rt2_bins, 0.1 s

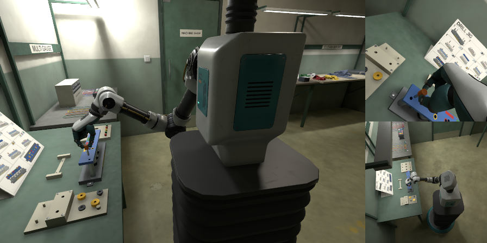R 473 -311 177, 3 0 -100, 98 22 3, 3, tips 15 35 124, 15 61 125, 7 45 63, -10 43 56, -22 42 51. Base. Camera 198 423 555, -16 -91 -38, -98 18 0

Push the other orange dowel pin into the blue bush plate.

0 128 128 127 128 128 128 254 128 128 128 128 128 128 128 128 128 128 128 128 128 128 128 128 128 128
